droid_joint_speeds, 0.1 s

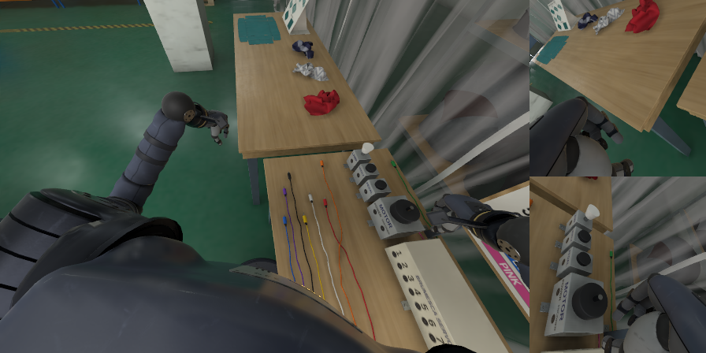R joints -2 61 -2 140 36 -88 37, 409 -335 240, 1 -19 -98, 100 1 1, 11, tips 15 28 125, 15 65 126, 6 43 74, -10 40 66, -21 39 59. L joints 9 40 3 124 37 -91 18, 476 333 224, -1 0 -100, -100 1 1, 11, tips 15 -28 125, 15 -65 125, 6 -44 74, -10 -40 66, -21 -39 60. Torso joints 797. Base. Head 22 58. Camera 114 26 693, 49 19 -85, 37 -93 0

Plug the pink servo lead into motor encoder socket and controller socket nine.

[-0.07, 0.02, 0.07, 0.00, 0.02, 0.03, -0.01, 0.89, 0.000, 0.000, 0.000, 0.000, 0.000, 0.000, 0.000, 0.000, 0.000, 0.000, 0.000, 0.000, 0.000, 0.000, 0.000, 0.01, -0.01, -0.01, -0.01, -0.01, 0.00, 0.00, 0.88, 0.000, 0.000, 0.000, 0.000, 0.000, 0.000, 0.000, 0.000, 0.000, 0.000, 0.000, 0.000, 0.000, 0.000, 0.000, 0.000, 0.006, 0.000, -0.37, 0.00, 0.00]
